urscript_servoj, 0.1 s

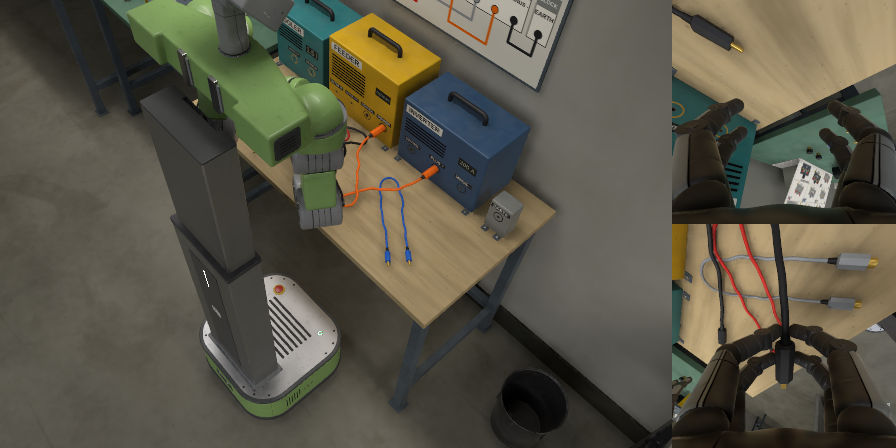R joints -59 -14 55 72 141 116 -20, 329 206 960, 17 27 -95, -74 -60 -30, 5, tips 19 -8 146, 18 13 146, -18 17 146, -18 -16 145. L joints 48 -28 76 59 148 101 61, 398 551 966, 26 30 -92, -77 64 -1, 94, tips 18 57 147, 18 -53 147, -18 -53 147, -18 53 147. Torso joints 793. Base. Camera -496 -897 2337, 40 43 -81, 75 -66 1
servoj([-1.0237, -0.2489, 0.9677, 1.2524, 2.4610, 2.0208, -0.3523]) # right
rq_move(246) # right
set_thumb([0.019, -0.008, 0.146]) # right
set_index([0.018, 0.013, 0.146]) # right
set_middle([-0.018, 0.017, 0.146]) # right
set_ring([-0.018, -0.016, 0.145]) # right
servoj([0.8322, -0.4831, 1.3214, 1.0292, 2.5877, 1.7609, 1.0671]) # left
rq_move(66) # left
set_thumb([0.018, 0.057, 0.147]) # left
set_index([0.018, -0.053, 0.147]) # left
set_middle([-0.018, -0.053, 0.147]) # left
set_ring([-0.018, 0.053, 0.147]) # left
set_torso([0.793])
set_base([0.000, 0.000, 0.0000])

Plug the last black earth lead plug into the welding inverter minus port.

servoj([-1.0248, -0.2458, 0.9671, 1.2493, 2.4590, 2.0215, -0.3509]) # right
rq_move(255) # right
set_thumb([0.019, 0.022, 0.126]) # right
set_index([0.018, -0.028, 0.117]) # right
set_middle([-0.018, -0.026, 0.118]) # right
set_ring([-0.018, 0.024, 0.120]) # right
servoj([0.7569, -0.5092, 1.3060, 1.0886, 2.5682, 1.8229, 1.3830]) # left
rq_move(97) # left
set_thumb([0.018, 0.050, 0.147]) # left
set_index([0.018, -0.042, 0.147]) # left
set_middle([-0.018, -0.042, 0.147]) # left
set_ring([-0.018, 0.042, 0.147]) # left
set_base([0.000, 0.000, -0.0002])
